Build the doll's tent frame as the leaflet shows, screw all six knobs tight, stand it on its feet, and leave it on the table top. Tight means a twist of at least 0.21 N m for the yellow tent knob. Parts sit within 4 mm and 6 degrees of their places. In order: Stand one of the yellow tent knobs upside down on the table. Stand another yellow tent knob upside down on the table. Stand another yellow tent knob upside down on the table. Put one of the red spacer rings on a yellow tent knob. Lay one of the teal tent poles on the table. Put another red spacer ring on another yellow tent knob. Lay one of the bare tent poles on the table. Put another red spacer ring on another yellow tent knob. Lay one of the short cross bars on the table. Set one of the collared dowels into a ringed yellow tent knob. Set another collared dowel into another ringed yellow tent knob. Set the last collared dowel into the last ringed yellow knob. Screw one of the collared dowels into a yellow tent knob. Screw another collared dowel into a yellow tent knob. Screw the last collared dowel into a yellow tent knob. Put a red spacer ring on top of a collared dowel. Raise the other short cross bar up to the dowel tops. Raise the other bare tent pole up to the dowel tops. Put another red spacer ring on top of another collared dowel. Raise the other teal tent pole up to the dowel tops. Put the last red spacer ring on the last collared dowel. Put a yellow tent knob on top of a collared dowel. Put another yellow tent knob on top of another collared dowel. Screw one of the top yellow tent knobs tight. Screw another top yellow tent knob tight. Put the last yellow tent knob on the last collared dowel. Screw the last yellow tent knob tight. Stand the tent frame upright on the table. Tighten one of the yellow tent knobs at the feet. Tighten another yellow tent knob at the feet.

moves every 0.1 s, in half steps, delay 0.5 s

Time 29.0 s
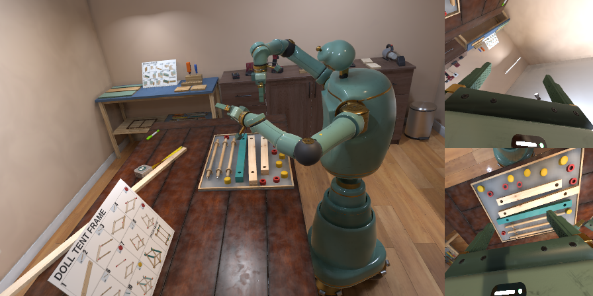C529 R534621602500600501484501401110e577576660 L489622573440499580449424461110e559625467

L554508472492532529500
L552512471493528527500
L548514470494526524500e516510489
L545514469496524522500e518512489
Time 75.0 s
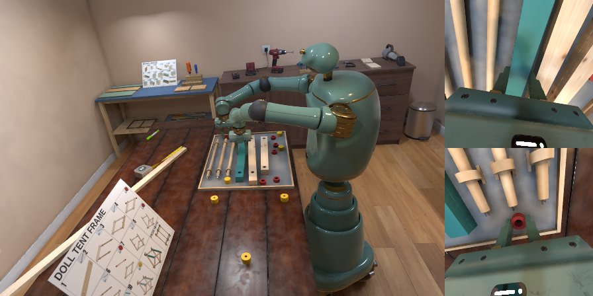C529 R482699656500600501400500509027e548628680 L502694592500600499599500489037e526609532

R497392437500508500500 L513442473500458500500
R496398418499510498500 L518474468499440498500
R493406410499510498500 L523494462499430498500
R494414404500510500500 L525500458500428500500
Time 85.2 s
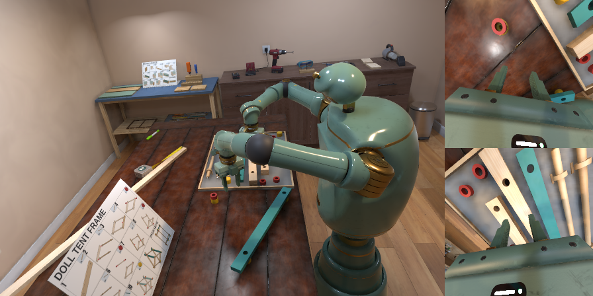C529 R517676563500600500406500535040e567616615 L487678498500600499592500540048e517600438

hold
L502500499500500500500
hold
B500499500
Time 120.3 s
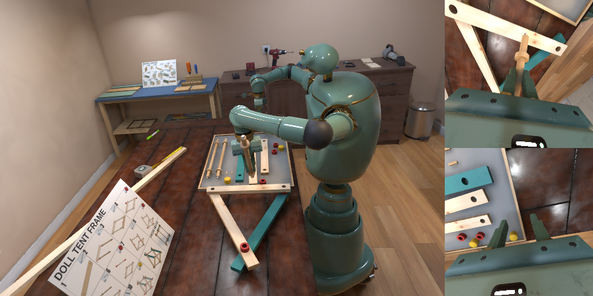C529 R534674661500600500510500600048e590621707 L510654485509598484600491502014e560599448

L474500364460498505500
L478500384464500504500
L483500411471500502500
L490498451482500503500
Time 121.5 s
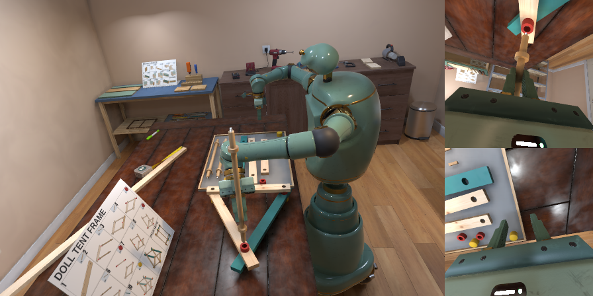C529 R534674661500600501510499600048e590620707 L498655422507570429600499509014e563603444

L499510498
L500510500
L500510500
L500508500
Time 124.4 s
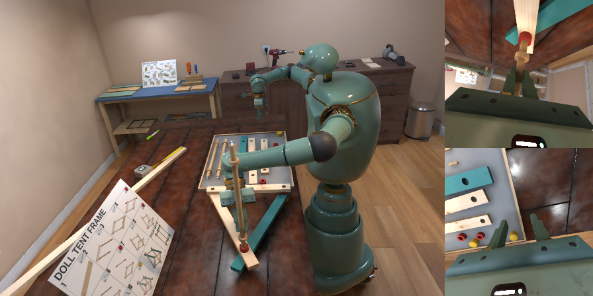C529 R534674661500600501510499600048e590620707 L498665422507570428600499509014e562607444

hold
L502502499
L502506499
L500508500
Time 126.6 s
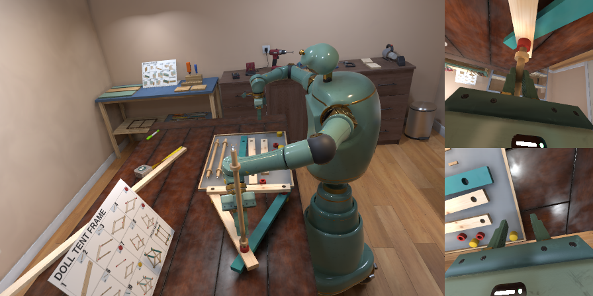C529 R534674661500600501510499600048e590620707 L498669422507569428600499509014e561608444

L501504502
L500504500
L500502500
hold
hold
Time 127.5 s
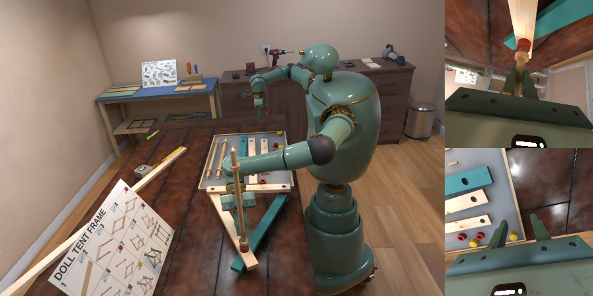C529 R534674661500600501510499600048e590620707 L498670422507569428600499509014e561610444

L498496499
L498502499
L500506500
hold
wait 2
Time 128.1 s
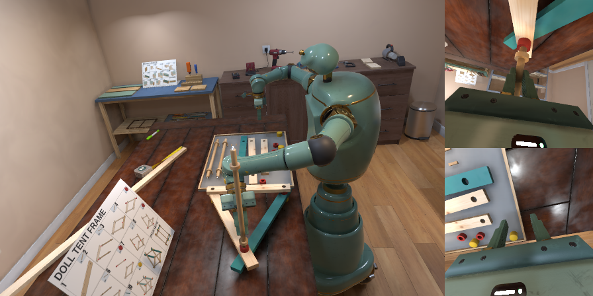C529 R534674661500600501510499600048e590620707 L498669422507569428600499509014e561609444

L501500498
L502496499
L504496501
L507498502
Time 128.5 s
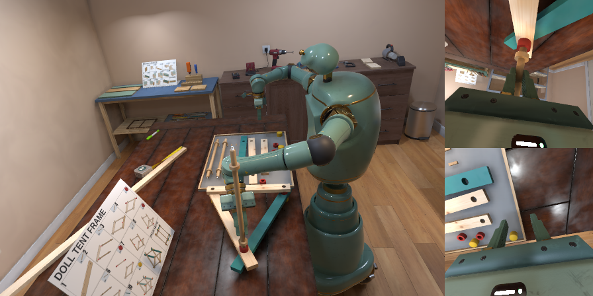C529 R534674661500600501510499600048e590620707 L498669422507569428600500509014e561610444

L504502501
L502504501
L502504499
hold
hold
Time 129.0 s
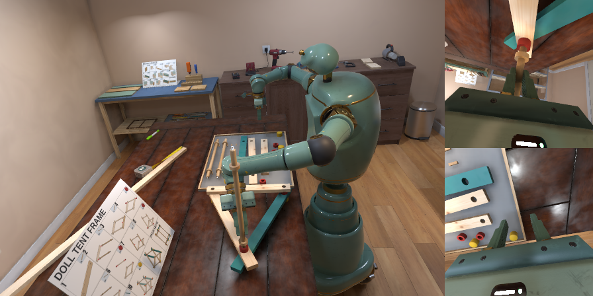C529 R534674661500600501510499600048e590620707 L498669422507569428600499509014e561609444

hold
L500502500
L500506500
L500508500
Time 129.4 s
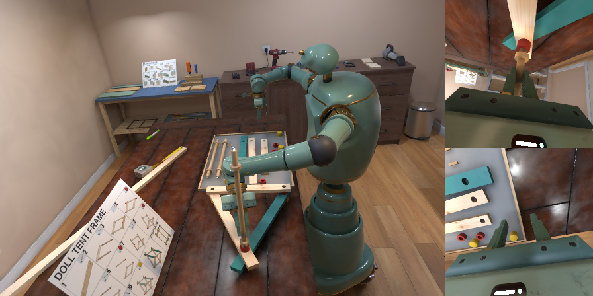C529 R534674661500600501510499600048e590620707 L499670422507569428600499509014e562610443

L502508499
L502506499
hold
hold
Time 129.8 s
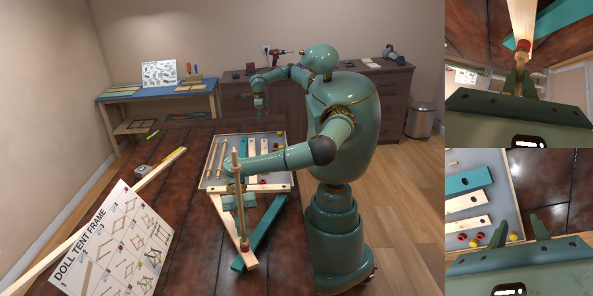C529 R534674661500600501510499600048e590620707 L499671422507569428600499509014e562610443

L500500500500500500520
hold
hold
hold
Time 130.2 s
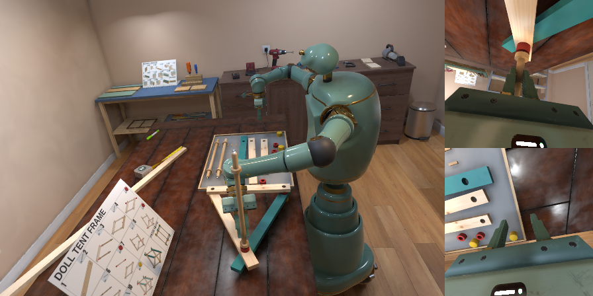C529 R534674661500600501510499600048e590620707 L499672422507569428600499509014e561611444

R497500497502504499479 L501496504
R474504482510522499500 L501482518
R447508467521542500500 L499466532
R419510450532562503500 L496462538
R404512438540576509500 L497464534
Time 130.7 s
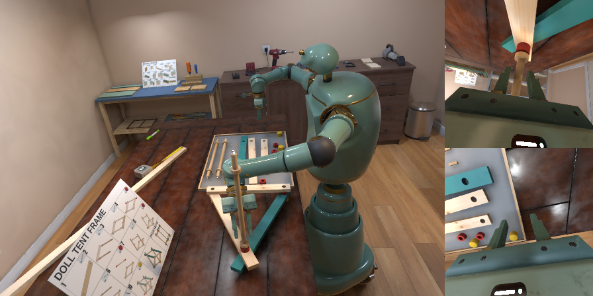C529 R534674661500600501510499600048e590620707 L499672422507569428600499509034e561611444

R398512431544582517500 L498478521
R398512431544580523500
R400512433544576529500e387476351
R400512433545574533500e408468335 L502498499
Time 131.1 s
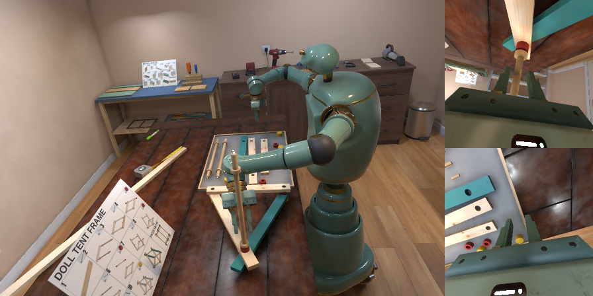C529 R529674658501600508525492597027e581620703 L499669425506569428600500508034e561609444

R404506438544568538500e429486329
R411508442542560540500e449512325
R426510452536548538500e473526344
R442512464528536532500
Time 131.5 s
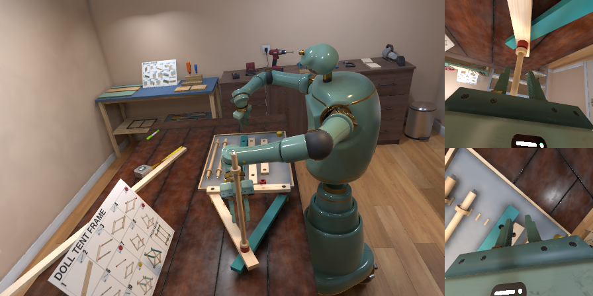C529 R507677644504593537574473561027e550618680 L498664430506569428600499508034e560606446

R464520477517520522500
R482532488
R493530498
R498514501500500500500
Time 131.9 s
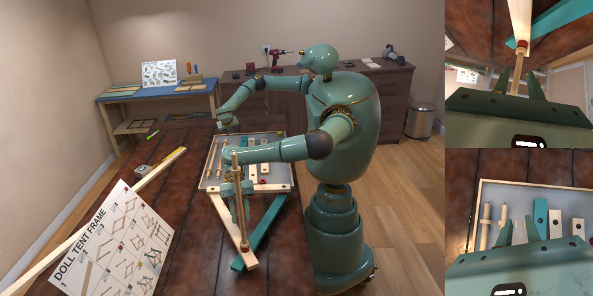C529 R487680631508578562598484508027e534615644 L498664430507569428600499509034e560605446

R500502500
hold
hold
hold
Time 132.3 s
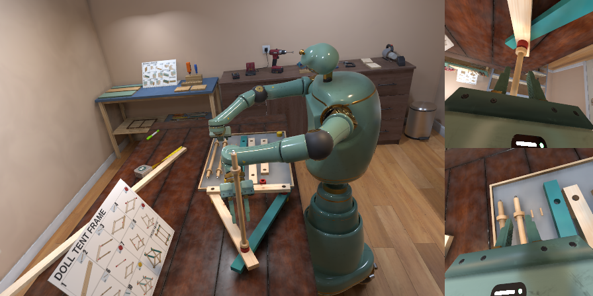C529 R479684625507570571599500490027e533624624 L498664430507569428600499509034e559605446

R501502502
R500506500
R502510499
R502510499
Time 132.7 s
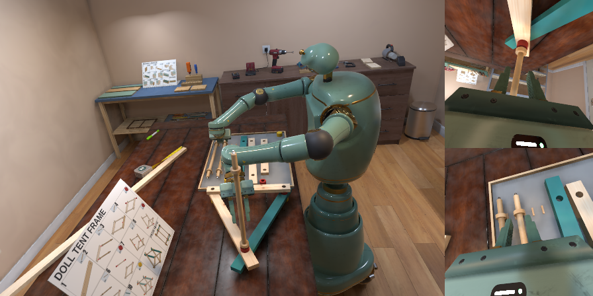C529 R478686625508570571599500489027e533626623 L498664430507569428600499509034e560605446

R500510500
R499510498
R500510500
R502512499
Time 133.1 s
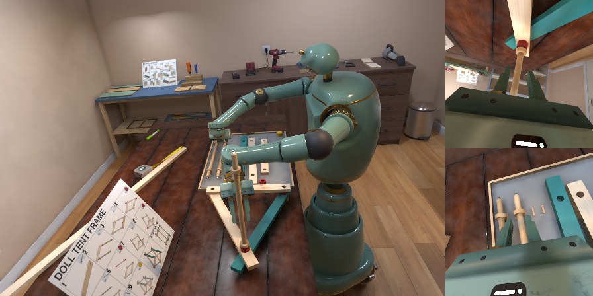C529 R478687625508570571599500489027e533627622 L498664430507569428600499509034e559605446

R502512499
R500510500
R500510500
R502510499
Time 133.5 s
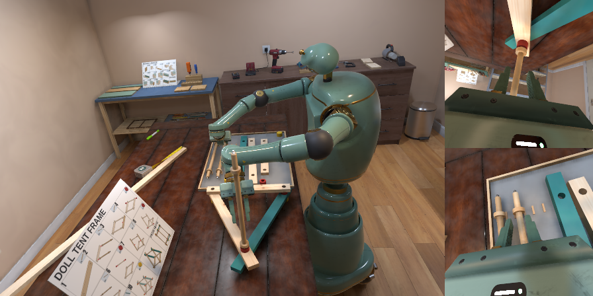C529 R478689625508570571599500489027e533629621 L498664430507569428600499509034e559605446

R500510500
R500510500
R502512499
R502510501
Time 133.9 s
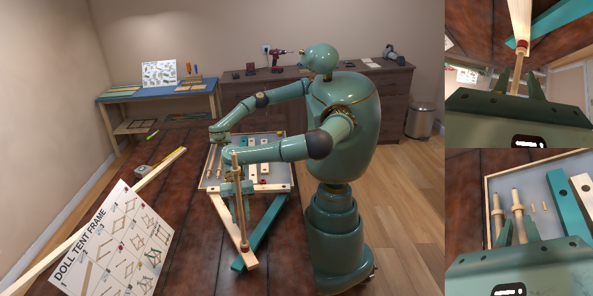C529 R478692625508570571599500489027e534631621 L498664430507569428600499509034e559605446

R501510502
R500508500
R500506500
hold
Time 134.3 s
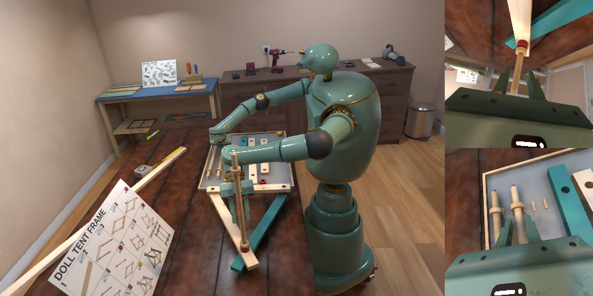C529 R478694625507570571599500490027e534633619 L498664430507569428600499509034e559605446

hold
R502498499500500500473
hold
hold
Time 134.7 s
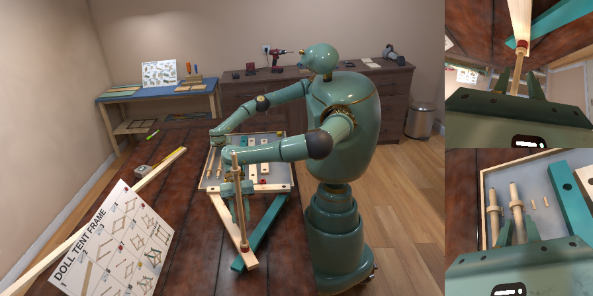C529 R478696625508570571599500489027e535635619 L498664430507569428600499509034e559605446

hold
hold
hold
R500468500 L507500531
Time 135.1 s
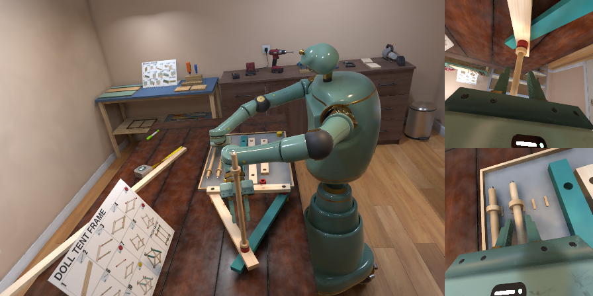C529 R478697625508570571599500490025e535635618 L498664430507569428600499509034e559605446

R499434498499500502500 L512500565
R499410490492500502500 L515496598
R501408473483500505500 L520498615
R495428437463502510500 L522500623e457482539
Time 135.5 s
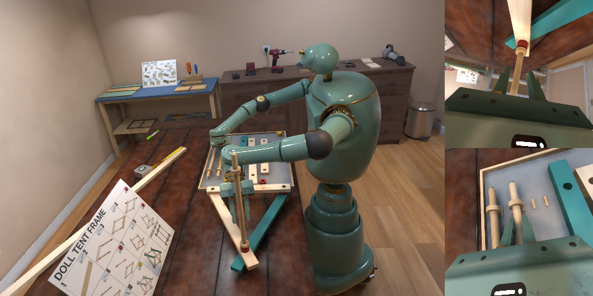C529 R478697625507570571599500490015e535635619 L498664430507569428600499509034e559605446

R491454403442504514500 L521500625e449488548
R486468383430504518500 L521500625
R485468382428504518500 L521500625e444482568
R487466379426504517500 L521500627e445482576
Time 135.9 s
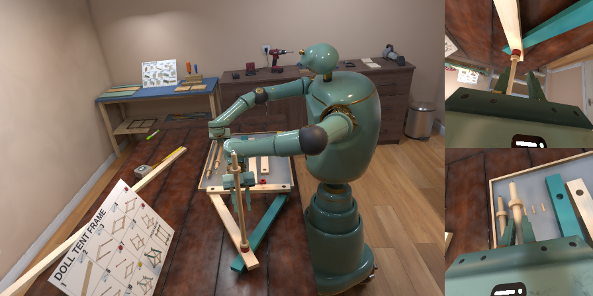C529 R478683623506573568600501490015e533625623 L500663446506569428600500508034e556603449

R486464377425504515500 L520500623e449480583
R486462377427506514500 L519500605
R486460377427506512500 L514500579
R486456375424504511500 L508500543
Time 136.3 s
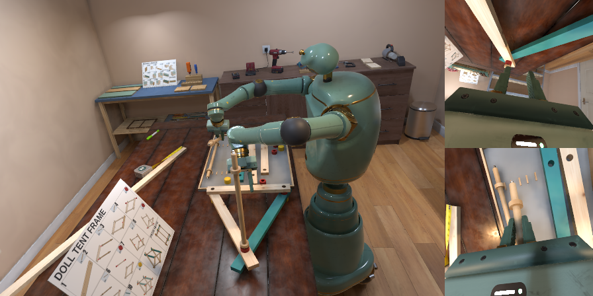C529 R475672599496596527599508485015e533617631 L505663475506569428600500508034e543598462

R487456381426504510500 L504500513
R489460395434504508500
R492466419448504506500
R495482454469502502500
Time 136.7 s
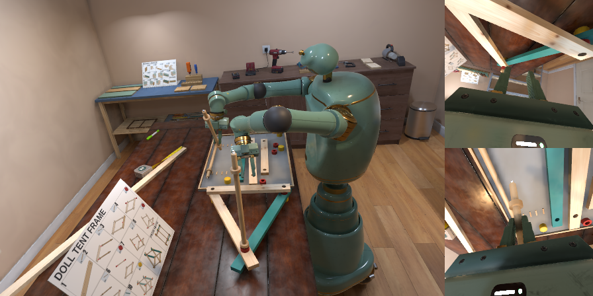C529 R473665576488598482597508478015e533621634 L508663495506569427600500508034e535595475

R500494484
R501500498496500501500
hold
hold
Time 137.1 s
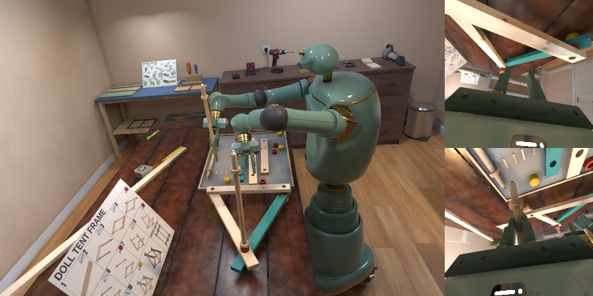C529 R470657553482577439596502474015e533633633 L508663499506569428600500509034e533596479

hold
hold
R502500499
R501500498
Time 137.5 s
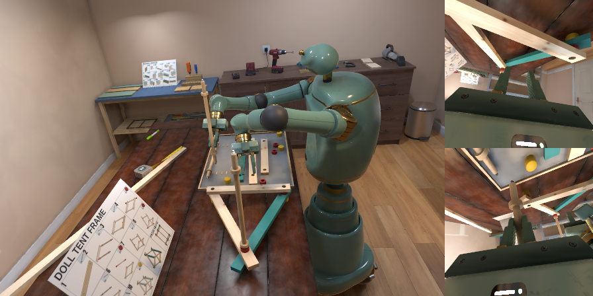C529 R470655549480571432596501473015e534637631 L508663499506569428600500509034e533596479

hold
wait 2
B500503500
B500510500
B499521500
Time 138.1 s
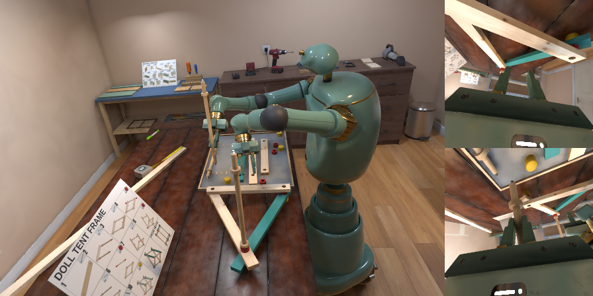C529 R470656549480571432596501473015e534637631 L508663499506569428600500509034e533596479

B498532500
B498541500
B498546500
B498549500
B498550500
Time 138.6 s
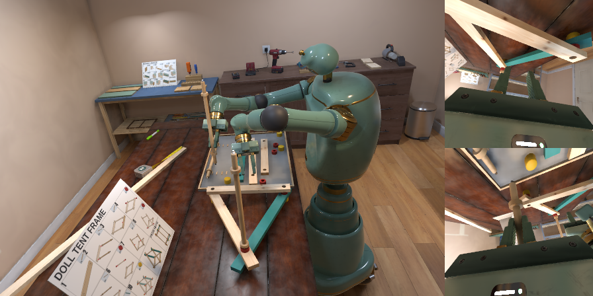C529 R470655548480571432596501473015e534637629 L508663498506569428600500509034e533596477

B498547500
B499542500
B499532500
B499523500
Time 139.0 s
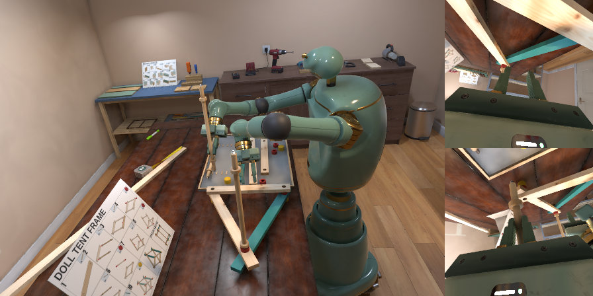C529 R469655531480571432596501473015e533637613 L507663481506569428600500509034e532596461

B499511500
hold
hold
hold
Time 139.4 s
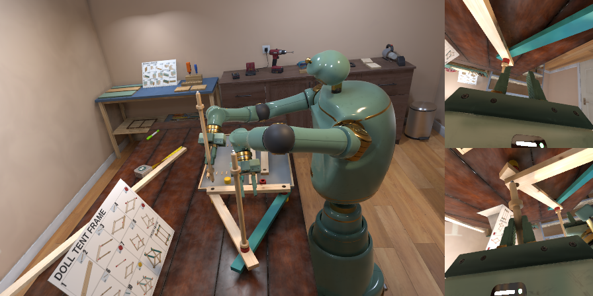C529 R467656510480571432596501473015e531637593 L506664460506569428600500509034e531596441

hold
hold
hold
hold
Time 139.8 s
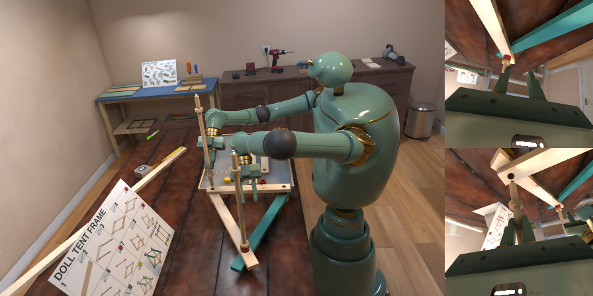C529 R467655505480571432596501473015e531637587 L506664455506569428600500509034e531596435

hold
hold
hold
hold
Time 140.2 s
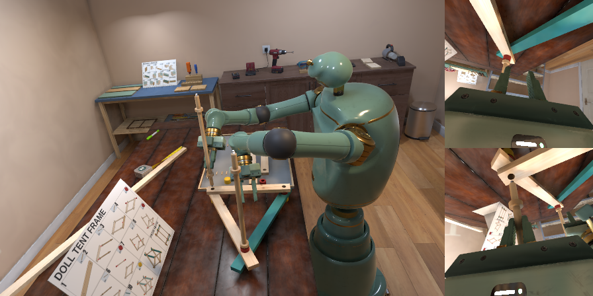C529 R467656505480571432596501473015e531637587 L506663455506569428600500509034e531596435

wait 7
R502500499
R502504499
R502508499
R500510500
R500510500
R502510499
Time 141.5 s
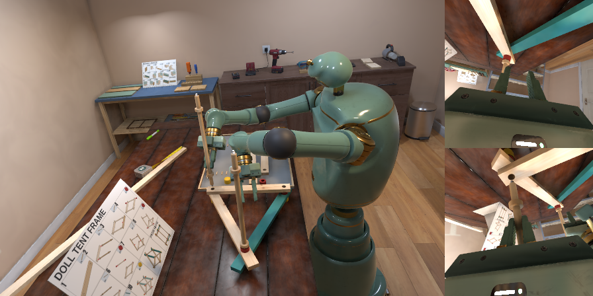C529 R467655505480571432596501473015e531637587 L506663455506569428600500509034e530596435

R502510499
R500510500
R500510500
R502510499
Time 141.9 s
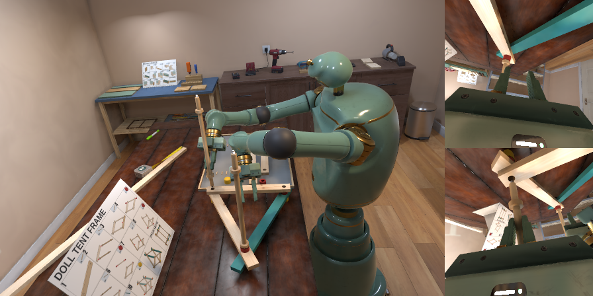C529 R467657505480571432596501473015e531638587 L506663455506569428600500509034e530596435

R502510501
R501510502
R501510502
R500510500
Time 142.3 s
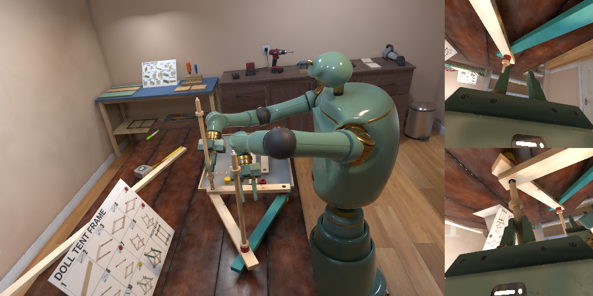C529 R467660505480571432596501473015e532639587 L506663455506569428600500509034e530596435

R500510500
R501510502
R502510501
R502510501
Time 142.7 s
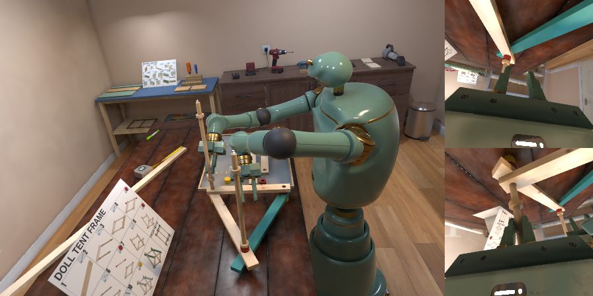C529 R467662505480571432596501473015e532641587 L506663455506569428600500509034e530596435

R502510499
R502510499
R502510501
R502510501
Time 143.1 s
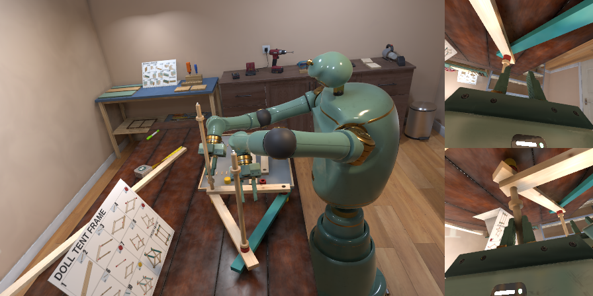C529 R467665505481571432596501473015e532642587 L506663455506569428600500509034e531596435

R502510501
R502508501502500499500
R502510501
R502510501
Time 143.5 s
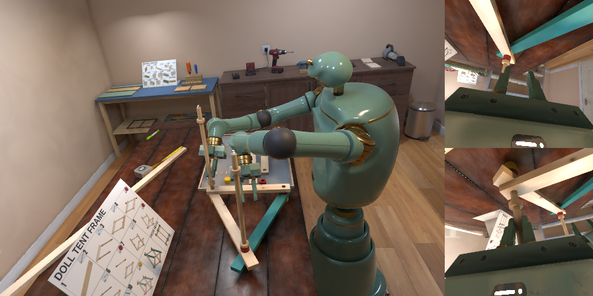C529 R467667505480571432596501473015e533644587 L506663455506569428600500509034e530596435

R502510501
R501510502
R500508500
R502504499
